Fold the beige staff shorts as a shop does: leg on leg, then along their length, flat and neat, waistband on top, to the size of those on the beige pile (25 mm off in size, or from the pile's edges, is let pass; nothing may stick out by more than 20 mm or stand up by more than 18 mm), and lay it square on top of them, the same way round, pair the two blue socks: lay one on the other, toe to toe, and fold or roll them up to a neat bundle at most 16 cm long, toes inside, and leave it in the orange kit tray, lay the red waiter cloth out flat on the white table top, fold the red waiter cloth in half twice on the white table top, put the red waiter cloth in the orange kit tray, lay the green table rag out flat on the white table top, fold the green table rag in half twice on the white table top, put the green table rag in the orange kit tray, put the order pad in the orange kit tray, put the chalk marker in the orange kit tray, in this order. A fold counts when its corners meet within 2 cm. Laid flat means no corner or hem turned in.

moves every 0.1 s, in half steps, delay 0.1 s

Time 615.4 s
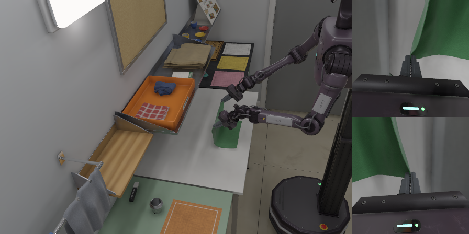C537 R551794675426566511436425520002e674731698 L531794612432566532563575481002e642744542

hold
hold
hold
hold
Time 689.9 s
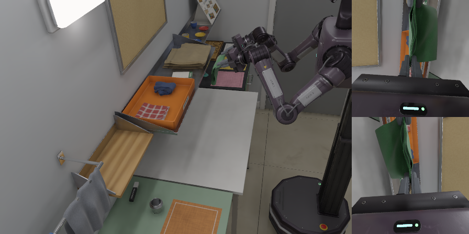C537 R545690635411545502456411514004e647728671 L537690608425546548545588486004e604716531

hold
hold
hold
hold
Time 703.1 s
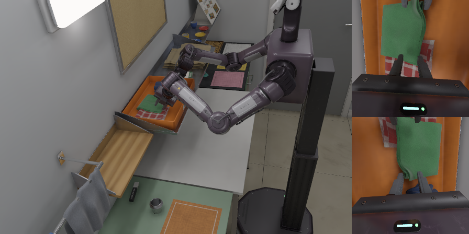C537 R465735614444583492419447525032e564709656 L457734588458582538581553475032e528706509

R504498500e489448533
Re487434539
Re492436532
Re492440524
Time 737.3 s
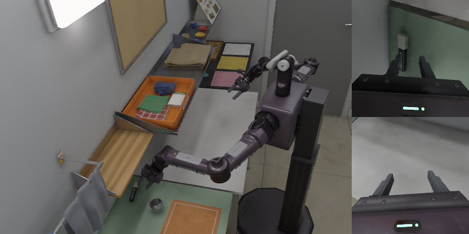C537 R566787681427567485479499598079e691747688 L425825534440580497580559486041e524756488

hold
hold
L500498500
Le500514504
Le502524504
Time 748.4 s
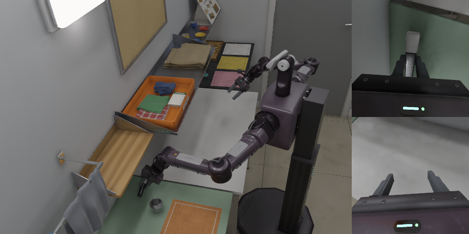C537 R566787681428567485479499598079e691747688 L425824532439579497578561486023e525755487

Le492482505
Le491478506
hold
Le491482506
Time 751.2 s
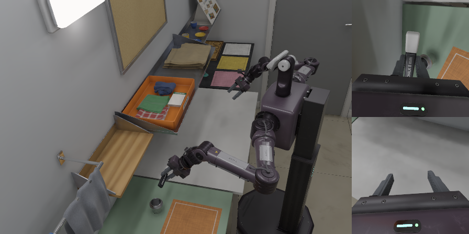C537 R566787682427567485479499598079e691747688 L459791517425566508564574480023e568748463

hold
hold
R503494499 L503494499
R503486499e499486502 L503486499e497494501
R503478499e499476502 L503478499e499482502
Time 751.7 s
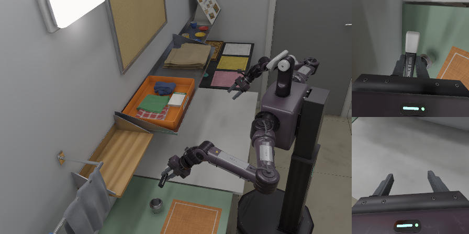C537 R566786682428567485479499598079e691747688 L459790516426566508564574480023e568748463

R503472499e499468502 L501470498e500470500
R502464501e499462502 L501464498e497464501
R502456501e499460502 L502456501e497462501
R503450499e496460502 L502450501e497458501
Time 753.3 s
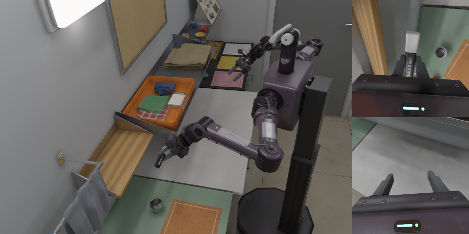C537 R565751682427567485479499598079e691714688 L459755516426566508564574480023e568715463

R503454499e499456502 L503454499e500456500
R504454498e499456502 L503454499e498454499
R503456499e499454502 L503454499e498454499
R503456499e499456502 L503456499e498456499
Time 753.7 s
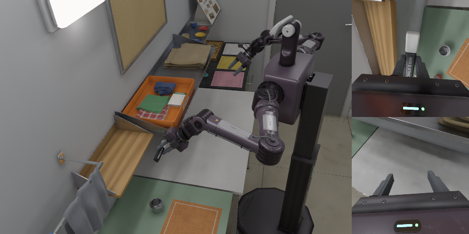C537 R566742681427567485479499598079e691704688 L459746516425566508564574480023e568705463

R503460499e499460502 L503460499e498460499
R503460499e499464502 L503460499e497464501
R503466499e499466502 L503464499e497468501
R503470499e499470502 L503468499e499470502
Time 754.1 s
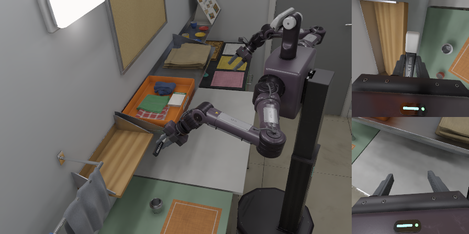C537 R566733682428567485479499598079e691695688 L459737516426566508564574480023e568696463

R502466501e499466502 L503466499e499466502
R502460501e499462502 L503460499e499462502
R503458499e499460502 L503458499e497460501
R503462499e499462502 L503460499e497462501
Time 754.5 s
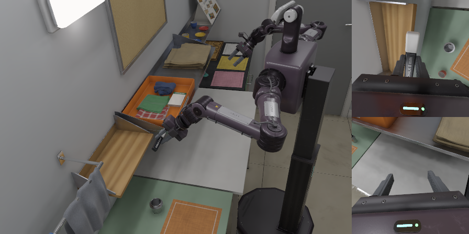C537 R565725682427567485479499598079e691687688 L459729516426566508564574480023e568689463

R503468499e499466502 L503466499e499464502
R503466499e499464502 L503466499e500464500
R503466499e500458500 L503466499e500458500
R503474499e500462500 L503472499e500462500
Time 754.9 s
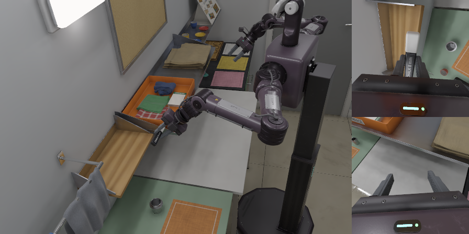C537 R565717682427567485479499598079e691679688 L459721516426566508564574480023e568681463

R503482499e499476502 L503480499e499478497
R503488499 Le498492499
hold
hold
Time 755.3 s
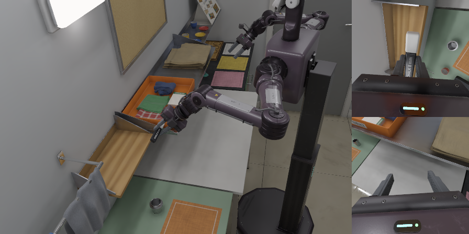C537 R566714682428567485479499598079e691674688 L459718516426566508564574480023e568675463

R503498499
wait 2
L501496503
L498496511
L494496522
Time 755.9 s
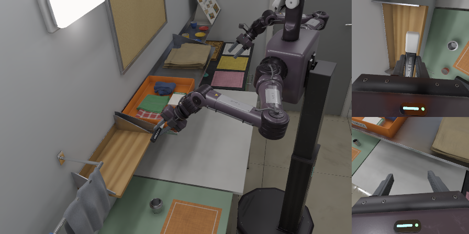C537 R565713681427567485479499598079e691674688 L459717517426566508564574480023e568675463

L486494534499500497500
L483494543
L483494551499500497500
L483494553499500497500
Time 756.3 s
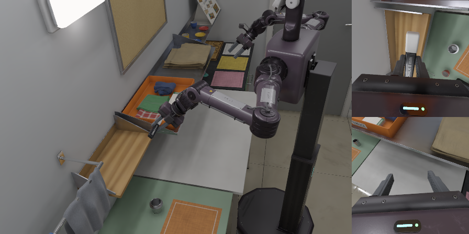C537 R565713682427567485479499598079e691674688 L455717524426567508565573480023e559674465

L485494554498500496500
L492494554
L495496553499500497500
L501498552499500497500
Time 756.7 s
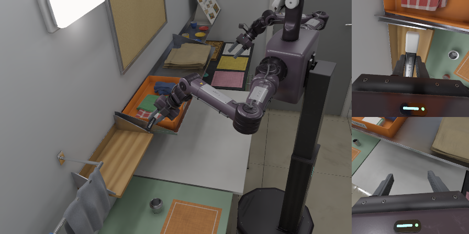C537 R565713682428567485479499598079e691674688 L452716536428569507567572479023e546673470

L503496552499500497500
L508496552498500496500
L513498551498500492500
L518500554496500488500
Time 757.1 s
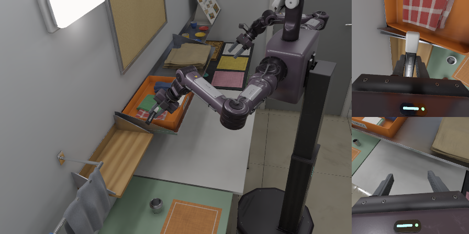C537 R565713682427567485479499598079e691674688 L452716547430571507569569479023e535672477

L521500558495500485500e440482559
L521502560496500483500e443476561
L521502558496500483500e455456557
L522506551496500483500e464446555
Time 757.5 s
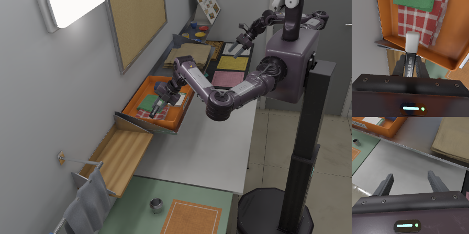C537 R565713682428567485479499598079e691673688 L456716560438578505576561477023e523668488

L521502546495500485500e470446557
L521506539494500482500e474450557
L517506529493500481500e480458551
L517508522492500479500e484462549
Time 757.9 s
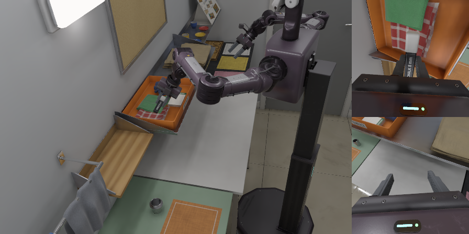C537 R566713682428567485479499598079e691673688 L460718571449586501583550475023e517657500

L521512515492500474500e489464545
L529516511494500472500e492470540
L535518505492500474500e494474536
L535518501493500477500e496476533
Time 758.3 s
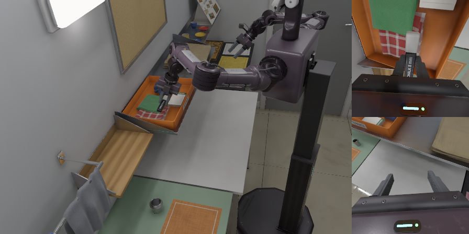C537 R565713682427567485479499598079e691674688 L464721575465594496591532472023e514649510

L534516498495500478500e498478529
L529514495495500481500e499482525
L519510493496500488500e500486519
L510506495497500493500e499492513
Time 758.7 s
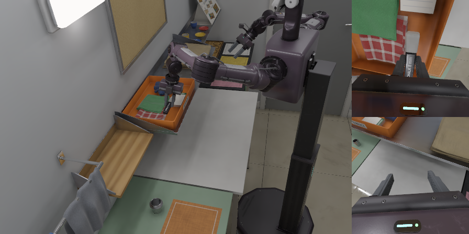C537 R566713682427567485479499598079e691674688 L471725575481598491595515471023e514645515

Le499496509
hold
hold
hold
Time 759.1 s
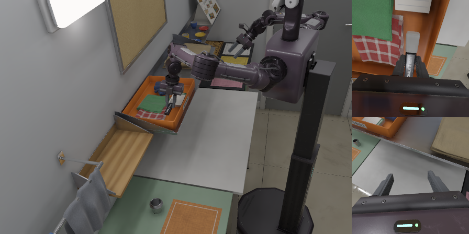C537 R566713682427567485479499598079e691674688 L472726574484598490595512471023e514643516

hold
hold
hold
L502500497
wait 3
L502502497
L504508498501500498500e499494509
L504518498500500496500e499490516
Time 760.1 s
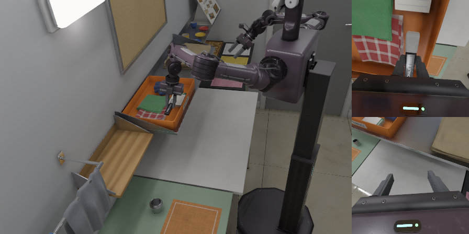C537 R566713682427567485479499598079e691674688 L472726574484598490595512471023e514644516

L502526497499500494500e495498520
L502532497497500493500
L503536499497500493500
L504536498499500494500
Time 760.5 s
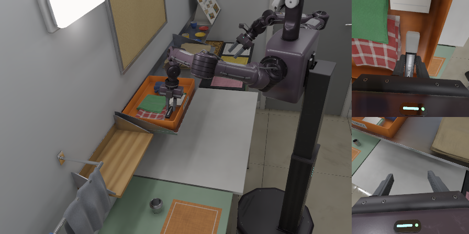C537 R566713682427567485479499598079e691674688 L473732574488599489595508471023e513643519

L502530497
L502520497501500498500
L503512495
L502506497
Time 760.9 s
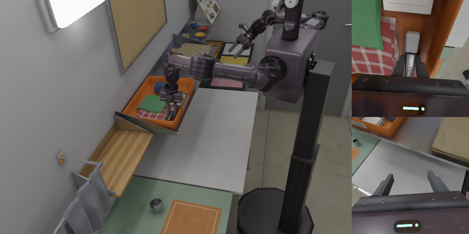C537 R565713682428567485479499598079e691674688 L473739574491599488596505471023e512646521

L503504499
L503504499
L501504498
L501504498500500500497
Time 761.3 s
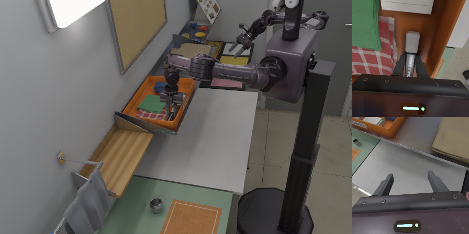C537 R566713682427567485479499598079e691674688 L473740574491599488596505471023e511647521

hold
hold
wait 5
L501502498500502500506
L501500498500502500511
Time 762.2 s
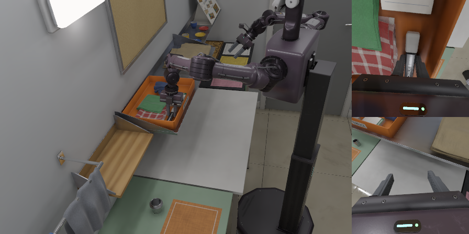C537 R566713682427567485479499598079e691674688 L473740574492599488596505471023e511647521

L502498497500500500500
hold
hold
hold
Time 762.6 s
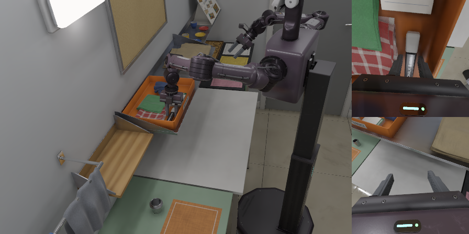C537 R565713682428567485479499598079e691674688 L473740574492599488595504470034e511647521

L503496499
hold
L501498498
hold
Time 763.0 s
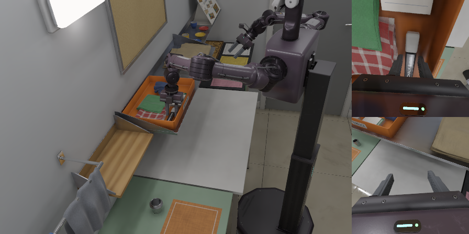C537 R566713682427567485479499598079e691674688 L473740574492599488595504470034e511647521

L502496497
L502490497
L502482497
L502474497502500501500
L503468499
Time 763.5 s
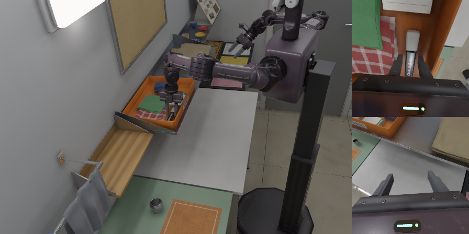C537 R566713682427567485479499598079e691674688 L473738574492599488595504470034e512646520

L503464499502500504503
L503464499504500505500e511482490
L506464499507500507512
L507464500508500510500
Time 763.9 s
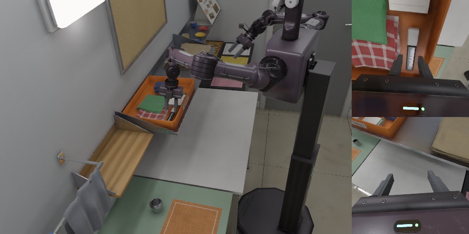C537 R566713682427567485479499598079e691674688 L473730574489599490595507471034e514643518

L508464498508500510523
L509468501508502510500
L511474502508502510505
L511482502505500508500
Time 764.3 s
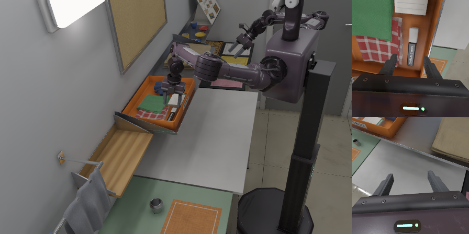C537 R566713682427567485479499598079e691674688 L474723575482598497594516471061e517642511

L507490500504500505500
hold
L501498498
hold
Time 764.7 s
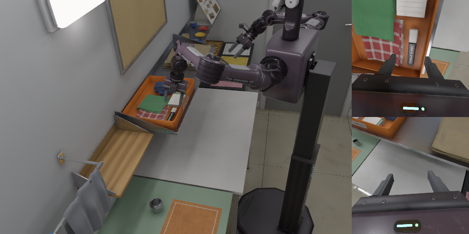C537 R566713682427567485479499598079e691674688 L476721575478598500593521471066e518642508

hold
L502494497501500503503
L503488495501500506509
L503478492504500509500
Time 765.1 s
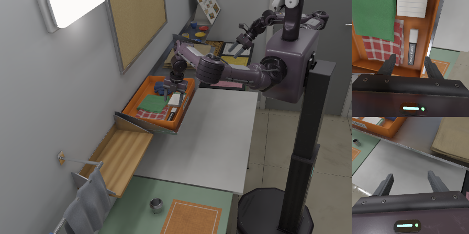C537 R565713682428567485479499598079e691674688 L475720575477597500593522471066e518642507

L500470488503500514518
L498462487506500518500
L497458486506500520509
L498458485506500520500
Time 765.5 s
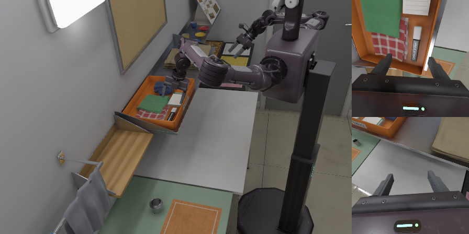C537 R566713682427567485479499598079e691674688 L475714573468595503590532472084e521643502

L500456486506500520509e519500474
L498456487506500520500
L498458487506500520506
L498462487505498519500e514504478
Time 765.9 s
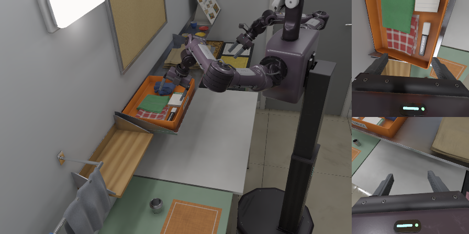C537 R566713682427567485479499598079e691674688 L474704571453588508584547474101e525644495

L497466489504498517500e513498482
L500476493503500511500e510498487
L501486494501500506500e506498494
L500492496501500503500e504496498
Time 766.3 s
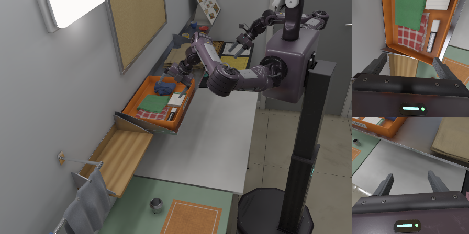C537 R566713682427567485479499598079e691674688 L474697569443581510578558476107e528645490

hold
hold
L503500499
hold
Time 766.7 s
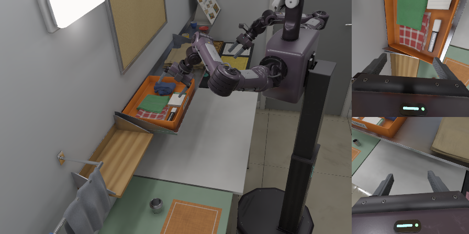C537 R565713682427567485479499598079e691674688 L473697568442581510577559476107e529644490

hold
hold
hold
hold
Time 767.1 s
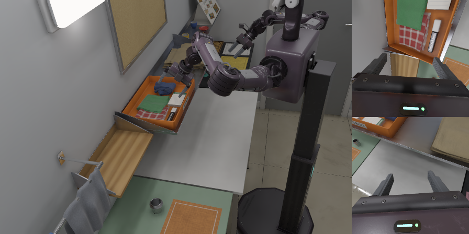C537 R566713682427567485479499598079e691674688 L474697568442581510577559476107e529644490

hold
hold
hold
hold
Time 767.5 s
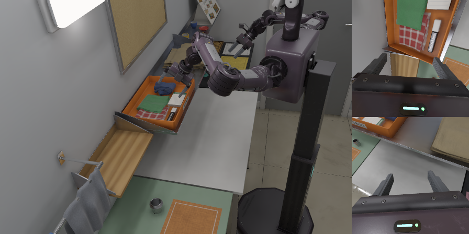C537 R566713682427567485479499598079e691674688 L474697568442581510577559476107e528644490

done
